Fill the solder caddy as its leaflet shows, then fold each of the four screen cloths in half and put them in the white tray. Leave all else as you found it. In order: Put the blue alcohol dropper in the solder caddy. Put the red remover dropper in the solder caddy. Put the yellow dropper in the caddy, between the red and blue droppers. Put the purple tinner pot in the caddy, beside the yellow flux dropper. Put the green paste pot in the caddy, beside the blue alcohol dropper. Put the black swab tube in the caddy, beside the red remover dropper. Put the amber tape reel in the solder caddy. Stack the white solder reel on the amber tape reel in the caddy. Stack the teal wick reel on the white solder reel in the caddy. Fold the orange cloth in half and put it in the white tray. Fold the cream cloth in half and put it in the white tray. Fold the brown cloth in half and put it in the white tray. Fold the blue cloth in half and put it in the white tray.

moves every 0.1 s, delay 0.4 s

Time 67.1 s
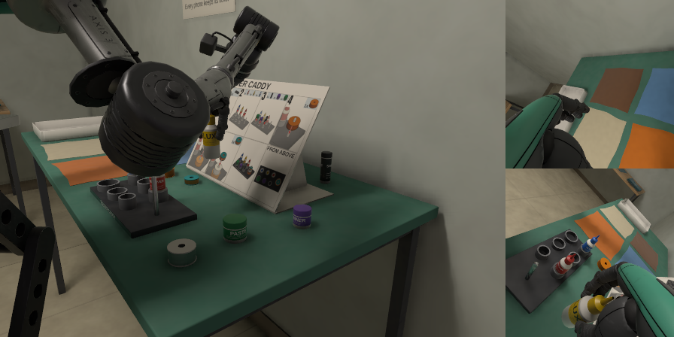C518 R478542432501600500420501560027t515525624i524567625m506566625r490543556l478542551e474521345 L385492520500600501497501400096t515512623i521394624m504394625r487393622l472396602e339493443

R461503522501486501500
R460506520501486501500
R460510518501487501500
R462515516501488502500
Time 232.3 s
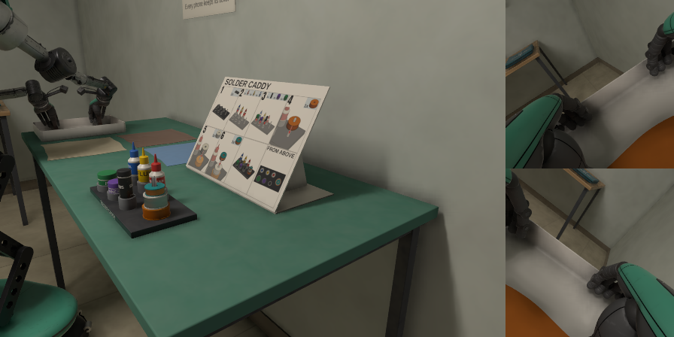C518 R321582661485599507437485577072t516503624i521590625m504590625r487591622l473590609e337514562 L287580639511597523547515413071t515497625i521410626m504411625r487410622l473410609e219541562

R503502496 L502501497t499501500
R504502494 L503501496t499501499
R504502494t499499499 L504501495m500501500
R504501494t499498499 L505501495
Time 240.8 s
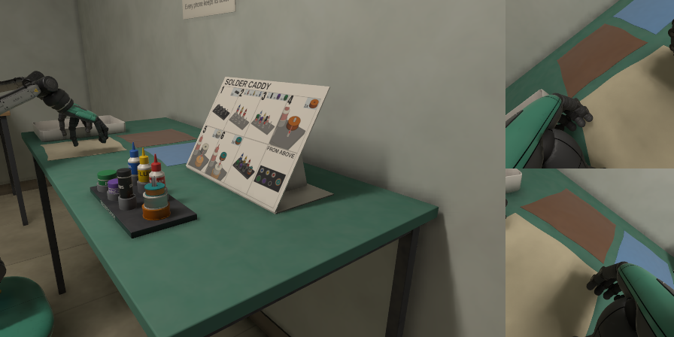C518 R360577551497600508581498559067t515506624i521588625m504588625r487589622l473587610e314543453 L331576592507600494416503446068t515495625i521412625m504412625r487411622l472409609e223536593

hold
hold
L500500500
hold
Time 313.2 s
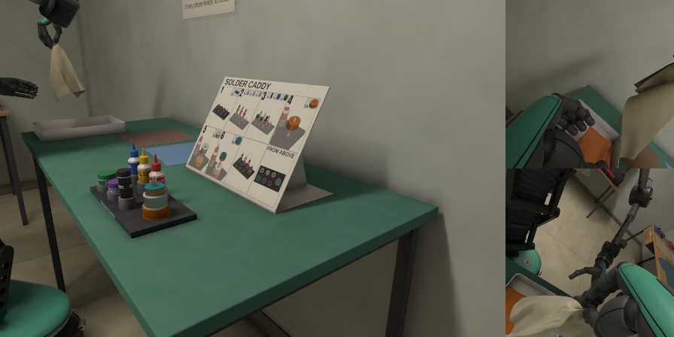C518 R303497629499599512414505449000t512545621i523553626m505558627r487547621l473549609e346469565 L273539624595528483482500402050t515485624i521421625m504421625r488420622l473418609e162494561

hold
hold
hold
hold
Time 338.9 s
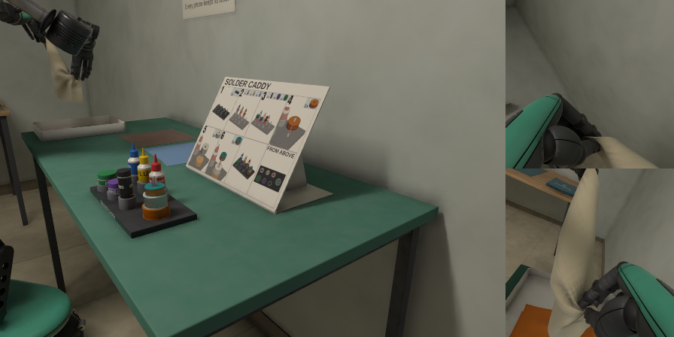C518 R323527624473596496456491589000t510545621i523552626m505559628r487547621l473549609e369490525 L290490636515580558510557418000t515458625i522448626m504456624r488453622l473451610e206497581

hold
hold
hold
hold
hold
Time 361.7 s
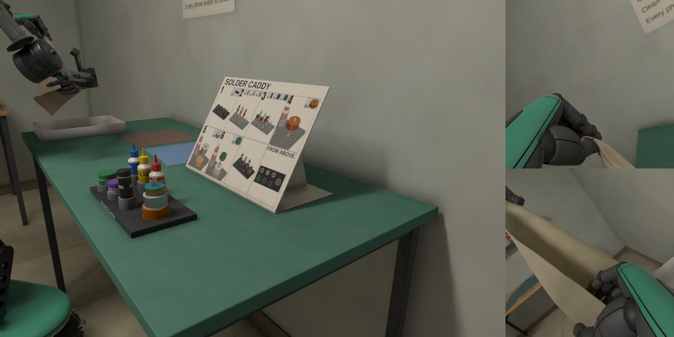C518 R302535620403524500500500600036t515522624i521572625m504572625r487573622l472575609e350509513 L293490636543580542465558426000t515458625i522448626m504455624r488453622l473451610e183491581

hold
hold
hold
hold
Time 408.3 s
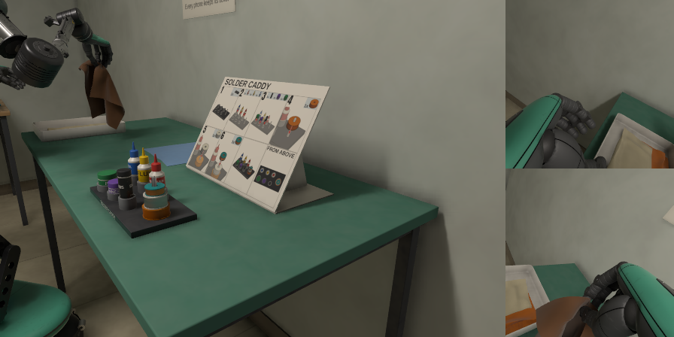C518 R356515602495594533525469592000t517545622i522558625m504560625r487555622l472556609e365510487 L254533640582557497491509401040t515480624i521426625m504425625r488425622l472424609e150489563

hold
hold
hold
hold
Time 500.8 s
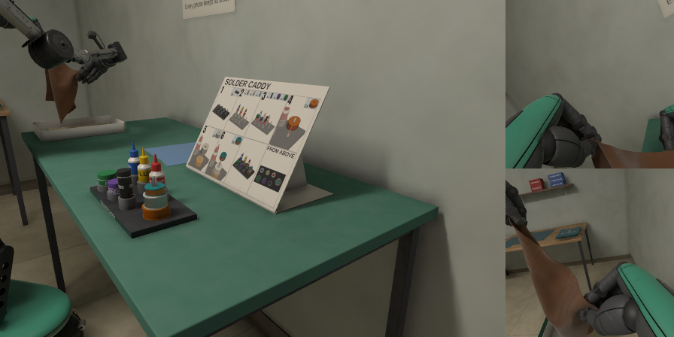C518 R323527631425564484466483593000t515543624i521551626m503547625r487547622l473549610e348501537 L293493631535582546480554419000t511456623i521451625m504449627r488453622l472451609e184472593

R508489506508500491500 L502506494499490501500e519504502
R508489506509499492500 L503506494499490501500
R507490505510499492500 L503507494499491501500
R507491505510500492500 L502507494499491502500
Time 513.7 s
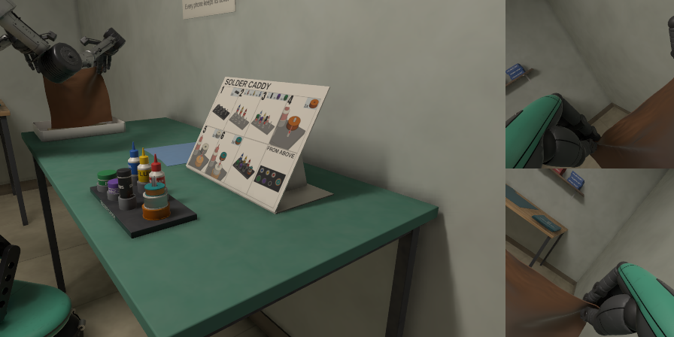C518 R338522645467588534447453570000t515544624i521551626m502547625r487547622l473549610e355511534 L296519619497588547531546417000t511455623i521450625m504449627r488453622l472451609e230523553

R500500499 Le501498504
hold
hold
hold
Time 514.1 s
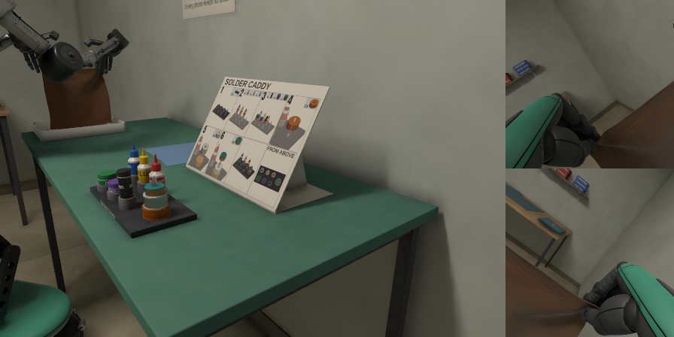C518 R340523643466588532444453568000t514544624i521551626m502547625r487547622l473549610e356510534 L298519615495588547535546418000t511455623i521450625m504449627r488453622l472451609e232522555

R500500500
hold
hold
hold
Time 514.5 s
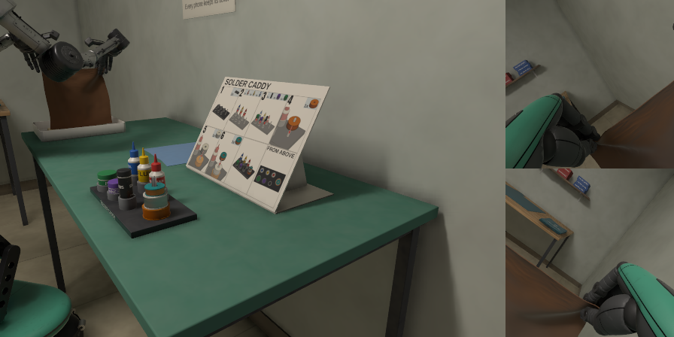C518 R340523643465588532443454568000t514544624i521551626m502547625r487547622l473549610e356510534 L299519614494588547535546418000t511455623i521450625m504449627r488453622l472451609e233521556

hold
hold
hold
hold
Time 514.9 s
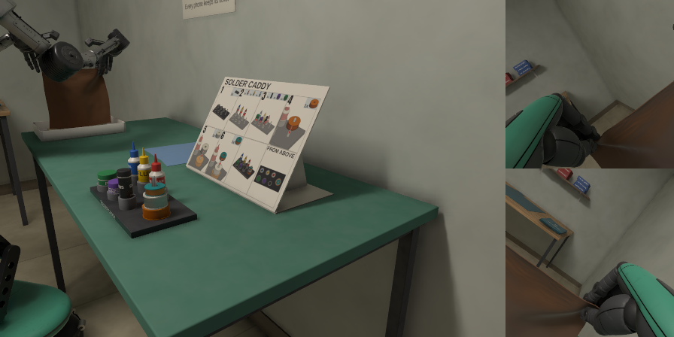C518 R340524643465588532443454568000t514544624i521551626m502547625r487547622l473549610e356510534 L299519614494588547535546418000t511455623i521450625m504449627r488453622l472451609e233521556

hold
hold
hold
hold
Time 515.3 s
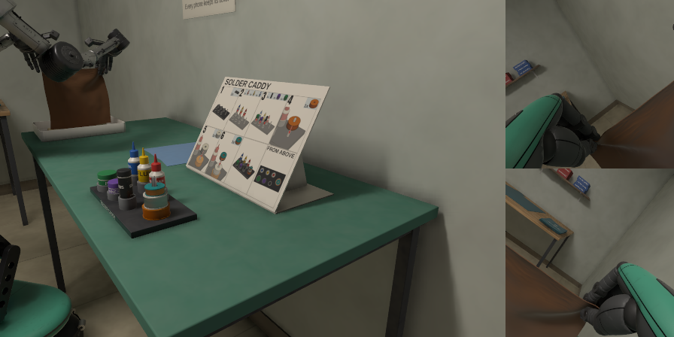C518 R340524643465588532443454568000t514544624i521551626m502547625r487547622l473549610e356510534 L299519614494588547535546418000t511455623i521450625m504449627r488453622l472451609e233521556

hold
hold
hold
hold
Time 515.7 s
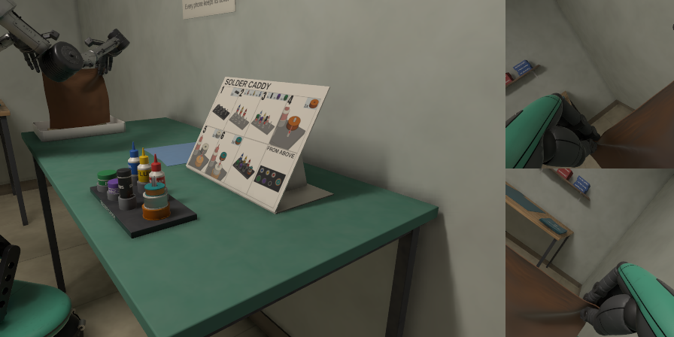C518 R340524643465588532443454568000t514544624i521551626m502547625r487547622l473549610e356510534 L299519614494588547535546418000t511455623i521450625m504449627r488453622l472451609e233521556

hold
hold
hold
hold
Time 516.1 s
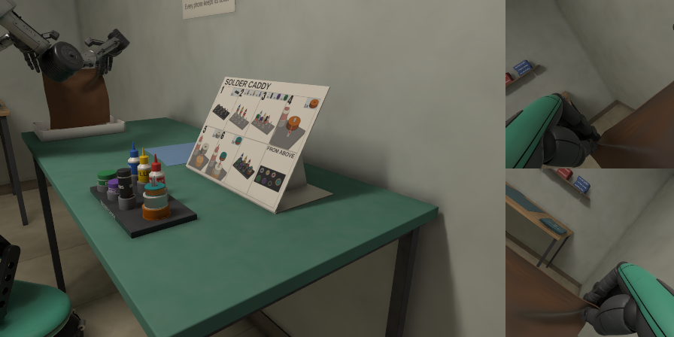C518 R340524643465588532443454568000t514544624i521551626m502547625r487547622l473549610e356510534 L299519614494588547535546418000t511455623i521450625m504449627r488453622l472451609e233521556

hold
hold
hold
hold
hold
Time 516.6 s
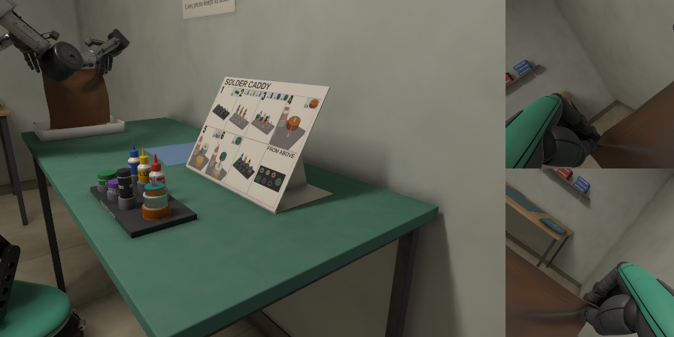C518 R340524643465588532443454568000t514544624i521551626m502547625r487547622l473549610e356510534 L299519614494588547535546418000t511455623i521450625m504449627r488453622l472451609e233521556

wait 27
R500501500 L500501500
R500502500 L500502500e498498506
R500505500501500500500 L499505500e496498509
R499507501 L499507500499499500500e495498507
R498509503 L498509502e496499506
R497510505 L496510504500498501500e495498507
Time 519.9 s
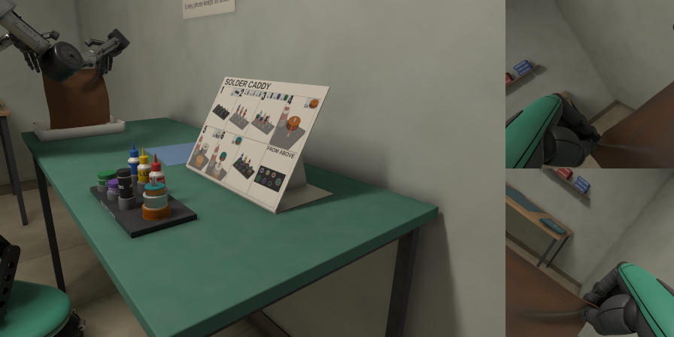C518 R340524643465588532443454568000t514544624i521551626m502547625r487547622l473549610e356510534 L299519614495588547535546418000t511455623i521450625m504449627r488453622l472451609e232521557

R495511507 L494512507500498501500e493498510
R493510509500501499500 L493511510499498500500e491496513
R491509511500502497500 L491510512498498499500e490495514
R491509512500502496500 L490509512498499499500e490497509
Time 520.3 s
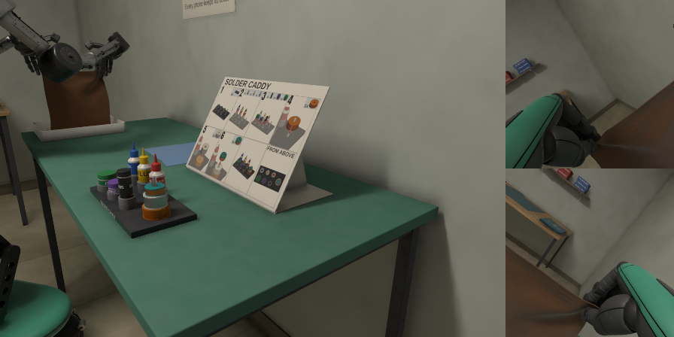C518 R340527644465588532444453568000t514544624i521551626m502547625r487547622l473549610e354511535 L298522615494588547536546418000t511455623i521450625m504449627r488453622l472451609e230520560

R492509511499501497500 L491509512497499499500
R493510511499501498500 L492510511e495504496
R493510510499501498500 L492511511498498500500
R493511510499501498500 L492511511498498500500
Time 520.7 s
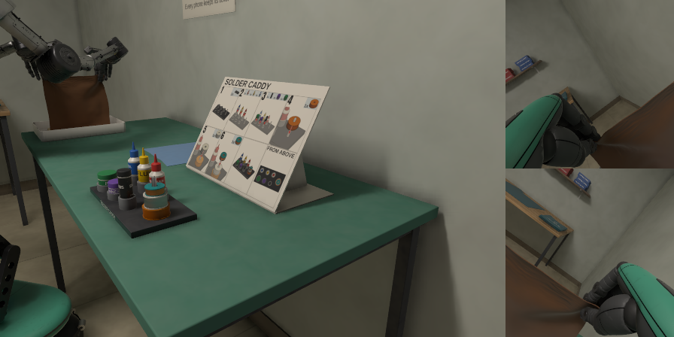C518 R337532648468589532443455569000t515544624i521551626m502547625r487547622l473549610e352511538 L295527619492589545538545419000t511455623i521450625m504449627r488453622l472451609e226519565

R493510511499501499500 L493511511498498500500
R493511510499501499500 L492512511498499501500
R493511510499501499500 L492512511498499500500
R494511510499501498500 L493512510498499499500
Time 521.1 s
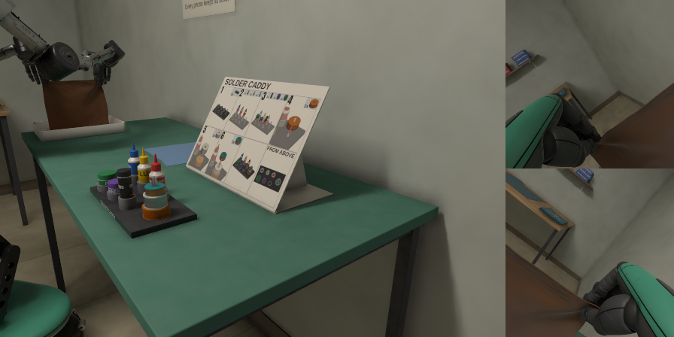C518 R334536652471590531443457570000t515544624i521551626m502547625r487547622l473549610e350510541 L292531624492590542540542418000t511455623i521450625m504449627r488453622l472451609e225520564

R493512510498501498500 L493512510498500499500
R493511510 L492511510e490499505
R494511509499501499500 L492511510498501499500e489499506
R494511509499501498500 L492512510e491500504
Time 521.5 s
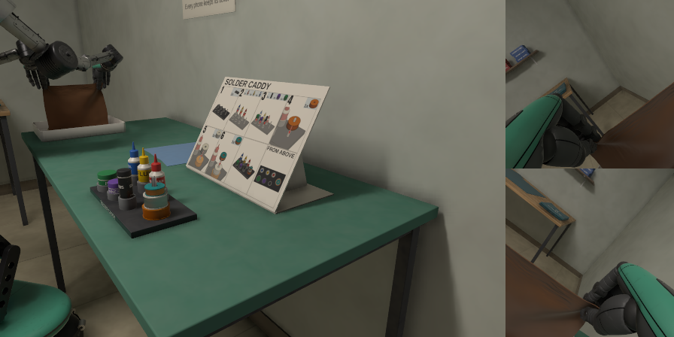C518 R331542657473592530443460572000t515544624i521552626m502547625r487547622l473549610e346509546 L288537629492592539541539418000t511455623i521450625m504449627r488453622l472451609e222520565

R495511509498501498500 L493512509498500499500
R495509508 L494509508
R496508506 L495507506499501499500
R497506505500500499500 L496506504
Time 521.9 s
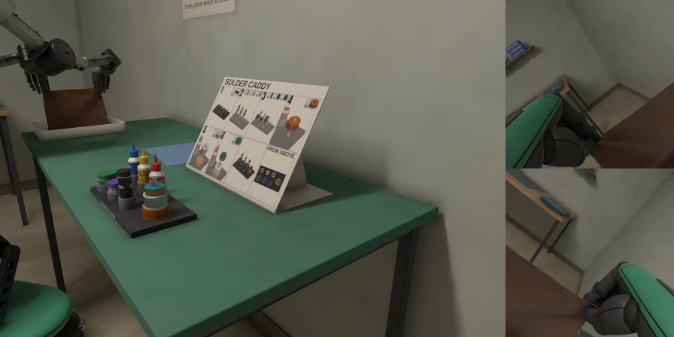C518 R328547661475593528443463574000t515544624i521552626m502547625r487547622l473549610e343506550 L285542633493593536541536416000t511455623i521450625m504449627r488453622l472451609e219520566

R498503503 L497504503
R499502502 L498503502
R500500501499501500500
hold
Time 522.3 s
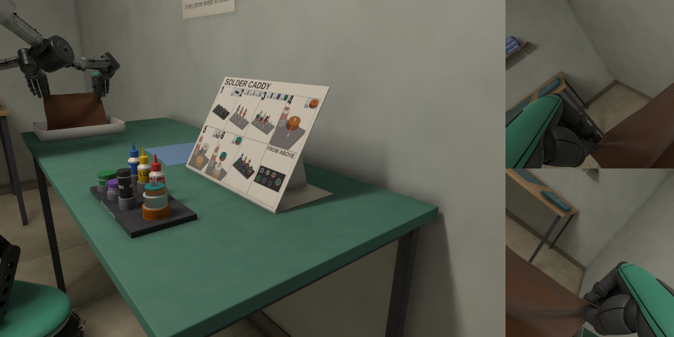C518 R326551664476594526443465574000t515544624i521552626m502547625r487547622l473549610e340504554 L283546637494594535541534415000t511455623i521450626m504449627r488453622l472451609e216521566

R500500500500500500500
R500500500
hold
hold
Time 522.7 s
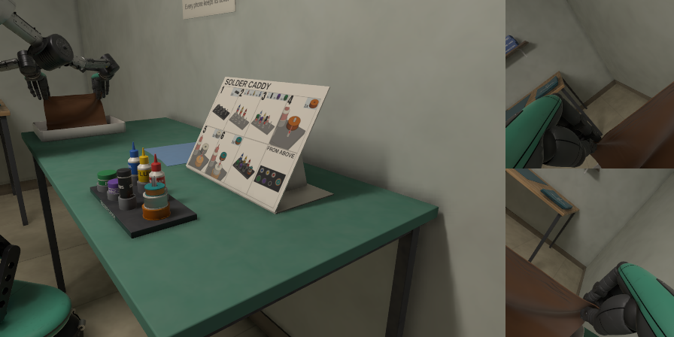C518 R326552664477594525444466575000t515544624i521552626m502547625r487547622l473549610e339503555 L282547637495593535541534415000t511455623i521450626m504449627r488453622l472451609e216521566

hold
hold
hold
hold
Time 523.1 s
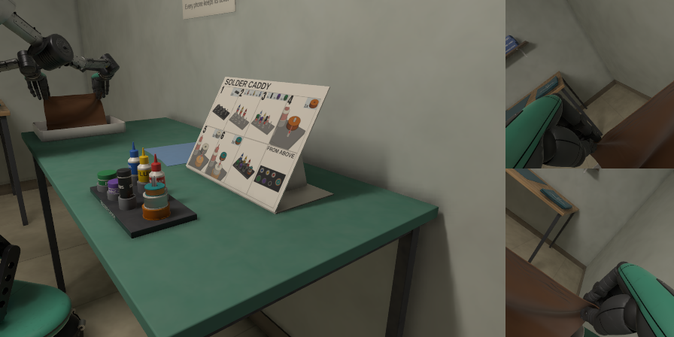C518 R326552664477594526444465575000t515544624i521552626m502547625r487547622l473549610e339503555 L282547637495593535541534415000t511455623i521450626m504449627r488453622l472451609e216521566

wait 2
R500500501 L499500501499500500500
R499501502 L498501502
R498502504 L497502504
R497503505499500499500 L496504505499500499500
R497505506 L496506507
R497507506499501499500 L495509507499501499500
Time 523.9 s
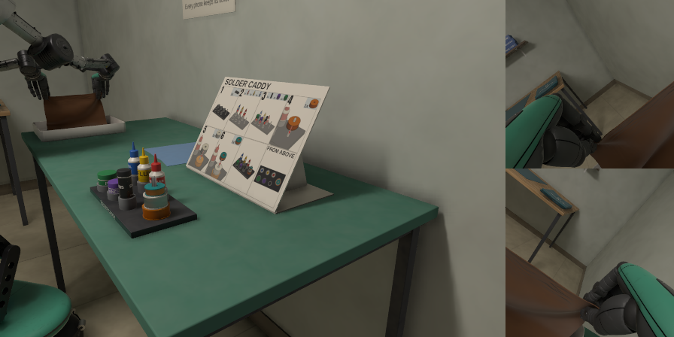C518 R325552665477594525443466575000t515544624i521552626m502547625r487547622l473549610e339503556 L282548638495594534541533415000t511455623i521450626m504449627r488453622l472451609e216521567

R498510505499502499500 L496512506499501499500
R499512502499501498500 L498514504498501499500
R502513498 L501514498
R505512494 L504513493
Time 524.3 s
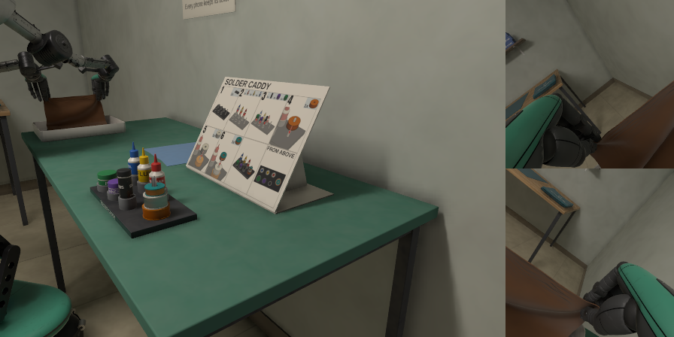C518 R324554667477594524443467575000t515544624i521552626m502547625r487547622l473549610e337500558 L281550640496594533541532415000t511455623i521450626m504449627r488453622l472451609e215521567

R507511490 L506512490
R508509489 L507511488501500500500
R508509489501500501500 L508510487
R507508489502500502500 L508510488502500501500
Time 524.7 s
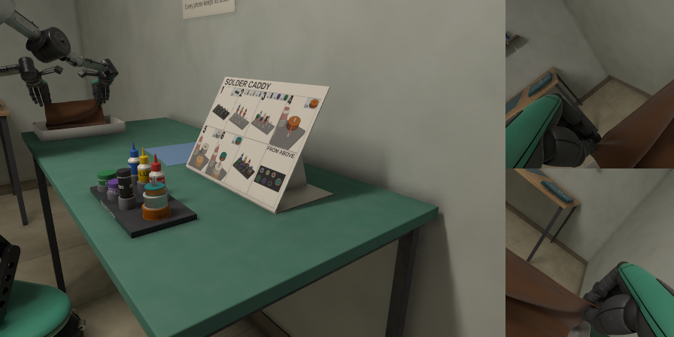C518 R324560667479595523444469576000t515544624i521552626m502547625r487547622l473549610e335498561 L281556641497595532540530414000t511455623i521450626m504449627r488453622l472451609e215521566

R507509489 L507510488502499502500
R507509489501499501500 L507510488502499501500
R507508490502499501500 L507509489
R506507491 L505508490501500501500
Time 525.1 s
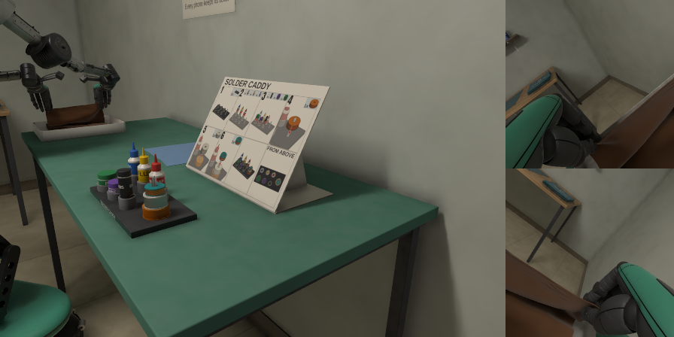C518 R327564662478595524444467576000t515544624i521552626m502547625r487547622l473549610e337502557 L284561636497594533540531414000t511455623i521450626m504449627r488453622l472451609e217522563

R504506493 L504506492
R503505496 L503505494500499500500
R502504497500499501500 L502504496500499500500
R501502498 L501503498
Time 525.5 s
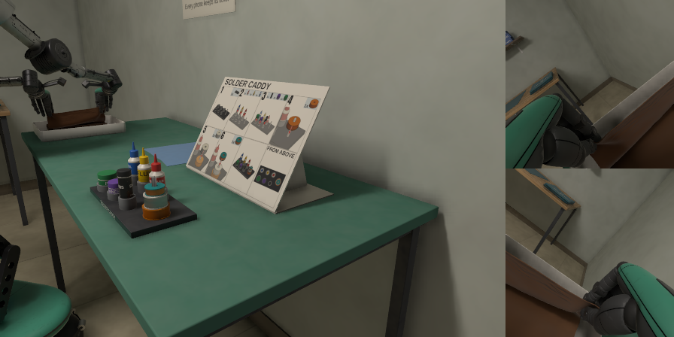C518 R330568657477593527444465575000t515544624i521552626m502547625r487547622l473549610e339507551 L287565631495593536540535415000t511455623i521450626m504449627r488453622l472451609e220523560

L500501499
hold
hold
hold
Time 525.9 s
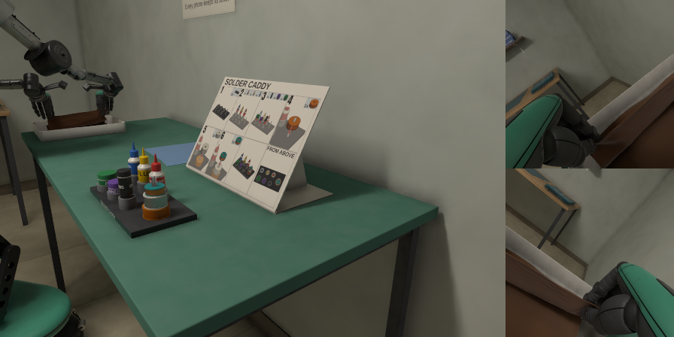C518 R331570656476593527444464574000t515544624i521552626m502547625r487547622l473549610e339508551 L288567629494593536541535416000t511455623i521450626m504449627r488453622l472451609e221524559

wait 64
R501501500 L500501499
R501502499501500499500 L501502498500500501500
R501503498502499499500 L503504496500500502500
R502506497502498499500 L504506494501499503500e507497502
R504508497503498500500 L506508492501499503500e508495505
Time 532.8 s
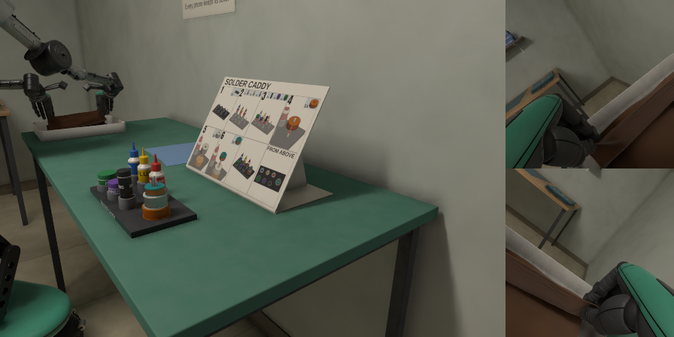C518 R331570656476593527444464574000t515544624i521552626m502547625r487547622l473549610e339508551 L288567629494593536541535416000t511455623i521450626m504449627r488453622l472451609e221524559

R505510497503497500500 L508510491501500503500e510494506
R505510496503497500500 L508511490501500503500e511494505
R504509495503497500500 L507511490501499503500e512495505
R504509495502498500500 L506509491e511496503
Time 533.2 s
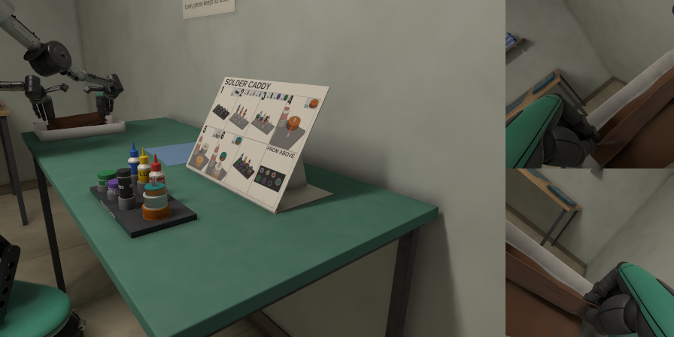C518 R332572655476593529442463572000t515544624i521552626m502547625r487547622l473549610e339508551 L289569627491593537540537416000t511455623i521450626m504449627r488453622l472451609e224522560

R504506496502498500500 L505507492500499502500e509497502
R503502498 L503504495e506496502
R502503498 L502503497500500501500e504497503
L501501498
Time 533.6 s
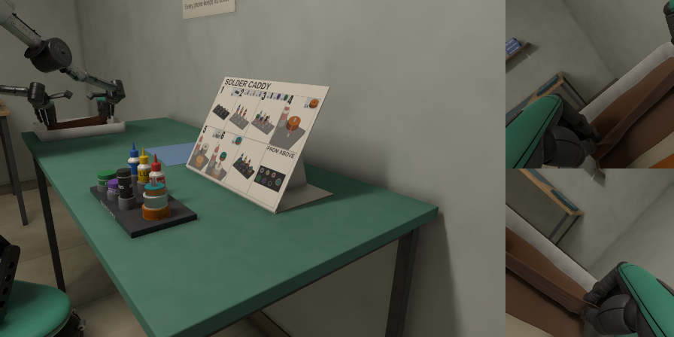C518 R333576653474591532439459568000t515544624i521552626m502547625r487547622l473549610e339505554 L293574623487591538539540417000t511455623i521450626m504449627r488453622l472451609e229520562

R501500500500500500500
hold
hold
hold
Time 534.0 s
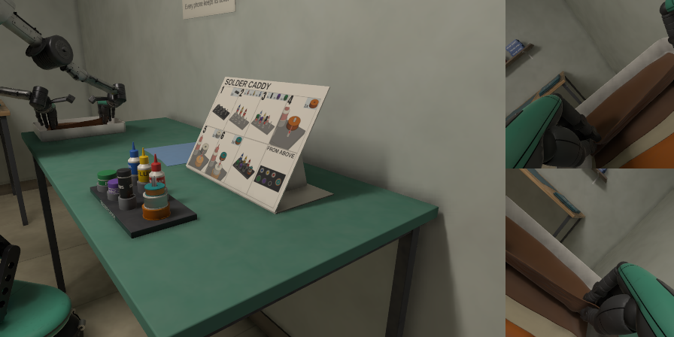C518 R334578652474591533438458567000t515544624i521552626m502547625r487547622l473549610e339504555 L294575622485591539539541418000t511455623i521450626m504449627r488453622l472451609e231519562

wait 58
Ri498480491
Rt504527486i498481492m502493496r500503500l499503500 Lt507474486i498517492m501510494r499498500l500498501
Rt502508495i499496497m501505499r500507500l499508501 Lt505493496i499499500m500497499r500493500l498491501e499498503
Rt501487500i500511500m501518500r500517500l499519500 Lt504514501i500486500m500486498r500482500l499480501
Rt501480501i500516500r499522501l500521500 Lt503521501i500486499m500484498r500481500l500480500
Rt500477502i500519500m502515500r500515500l501514499 Lt503524502i500483498m500485498r500486500l502488499
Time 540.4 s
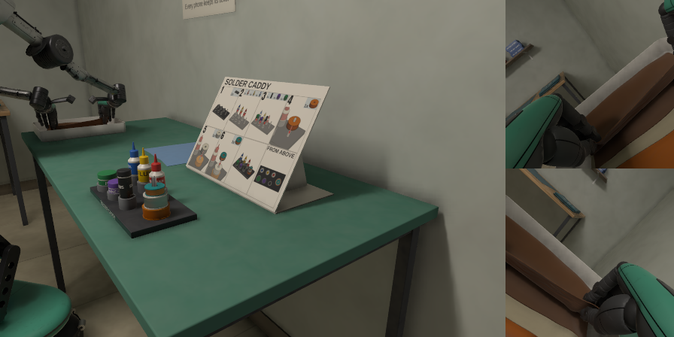C518 R334578652474591533438458567000t515544624i521552626m502547625r487547622l473549610e339503555 L294576622486591539539541418000t511455623i521450626m504449627r488453622l472451609e231519562

Rt500487501i500510499m501510500l501506499 Lt500513501i500490500m500492500r500493500l502495499
Rt500497500i500503499m500505500 Lt500504500m500498500
Ri500498500l500501500 Lt500499500i500500501
Li500501500
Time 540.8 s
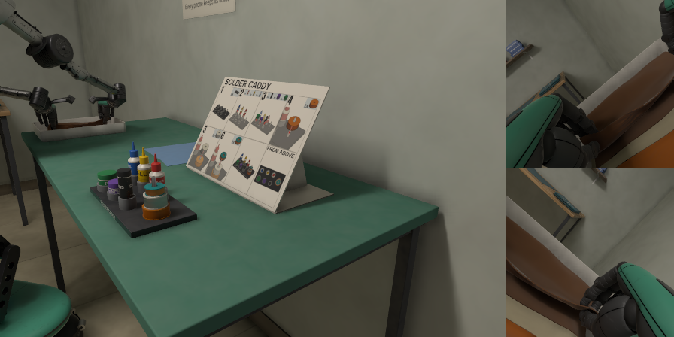C518 R334578652474591533438458567018t515531624i521564626m503563625r487566622l472569610e339502556 L294576621485591539539541418018t515469624i521438625m504435625r487435622l471431610e231519563

Ri500499500
L500500500500500499500
R501499499498500499500 L500499499499500498500e498498505
R502499497496500497500 L501499497496500497500e495497509
R503498495494500496500 L503498496494501495500e493496510
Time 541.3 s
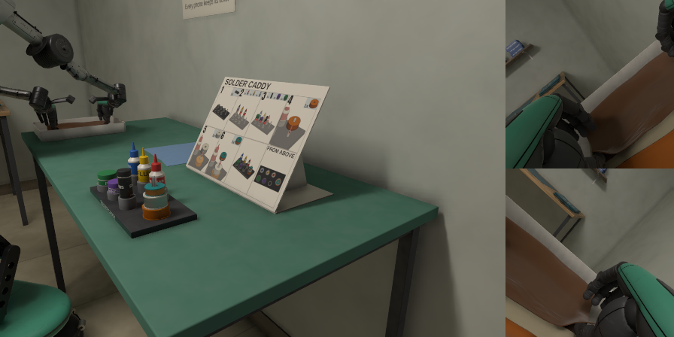C518 R334578652474591533438458567030t515524624i521569626m504570625r487569622l472572609e339502556 L294576621485591539539541418030t515476624i521431625m504431625r487431622l473428609e231519563

R504497494493501495500 L503497495492501494500e490498509
R504493494492501493500 L504494495491501493500
R504492493491501493500 L503492495491501493500
R503488494493502495500 L502488496493501494500
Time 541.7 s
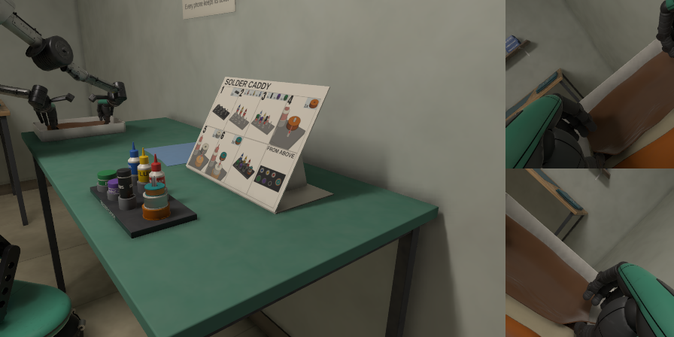C518 R335578651477593528437464569030t515524624i521569625m504570625r487569622l472572609e340506553 L295576620490593534540535416030t515476624i521431625m504431625r487431622l473428609e229518566

R503486495494502496500 L501486499495501495500
R502485496495501498500 L501484500497501496500
R503483498496501499500 L500484501497501497500
R502484499497502499500 L499484501498501497500
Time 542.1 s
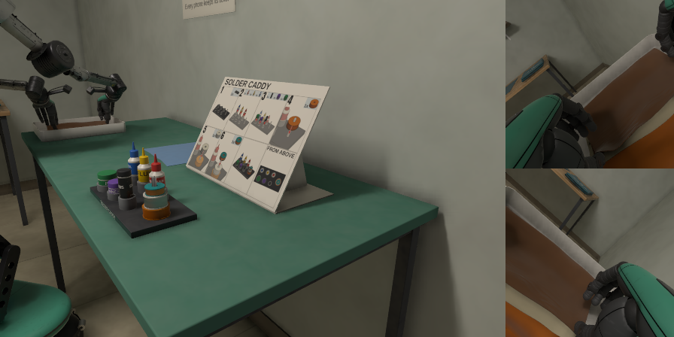C518 R338575648486597518436477573030t515524624i521569625m504570625r487569622l472572609e342508548 L296573618499597524542522412030t515476624i521431625m504431625r487431622l473428609e225518568

R501484499497502499500 L499484502498501497500
R500484499497502499500 L499484502498501497500
R501484499497502499500 L499484502498501498500
R501484498498502499500 L498484502498501498500
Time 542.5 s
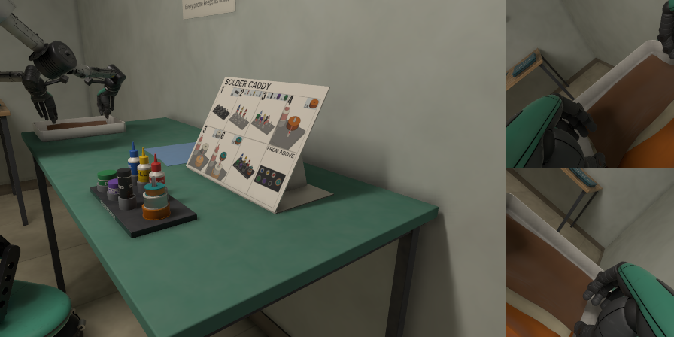C518 R339568647489599511437484576030t515524624i521569625m504570625r487569622l472572609e346509545 L297566618505598519541515410030t515476624i521431625m504431625r487431622l473428609e222518569

R501485499498502499500 L498486502e495496507
R501486499 L498487502499501499500
R501488499499502500500 L499488502499501499500
R501491499 L499490502
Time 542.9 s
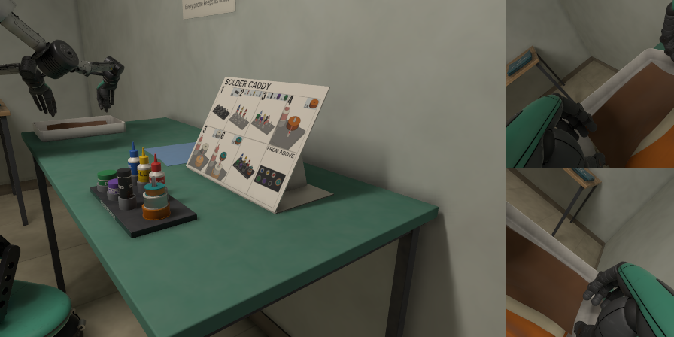C518 R339561646491599507439489579030t515524624i521569625m504570625r487569622l472572609e348509544 L296559619509598515540510409030t515476624i521431625m504431625r487431622l473428609e218517571

R500494499499501500500 L499494501
R500495500 L500496500
hold
L500499500
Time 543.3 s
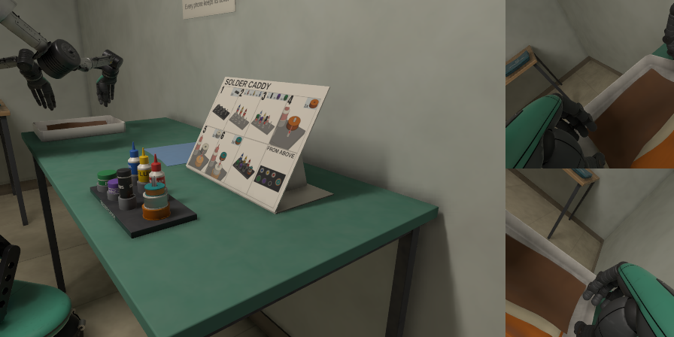C518 R340556646492599506441490580030t515524624i521569625m504570625r487569622l472572609e350508543 L296554619511598514540509409030t515476624i521431625m504431625r487431622l473428609e217516573

hold
hold
R500499499i500501500r500501500l500501500
R501499497500501500500t500494500i500506500m500506500r500507500l500506500
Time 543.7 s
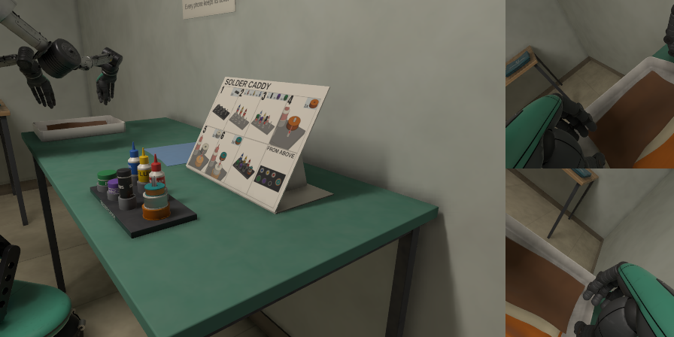C518 R340555646492600505442491581030t515524624i521569625m504570625r487569622l472572609e350508543 L296553620511598514540509409030t515476624i521431625m504431625r487431622l473428609e217516573

R504498495500503500500t500488500i500512500m500512500r500512500l500512500
R507497491500505500500t500484500i500516500m500516500r501513500l500516500e510503486
R510496486500507500500t500487500i500512500m500512500r500512500l501510500
R514495480500510501500l501503500
R518494476500512501500l500501500
R520494473500513501500
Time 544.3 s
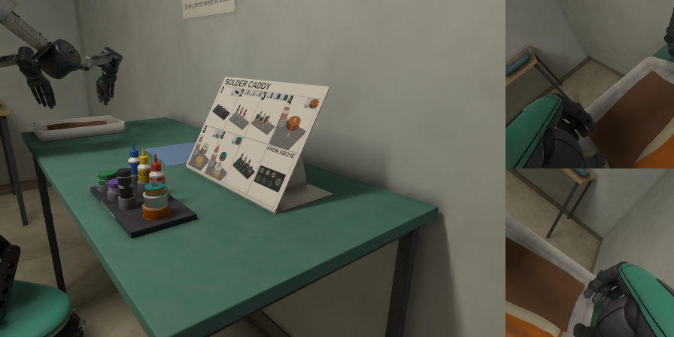C518 R341554644492600506444491582046t515516625i521578625m504578625r487578622l472581610e352509540 L296553620511598514540509409030t515476624i521431625m504431625r487431622l473428609e217516573

R521494472500514501500
R522496472499515501500
R522497472499515501500
R522498471499515501500
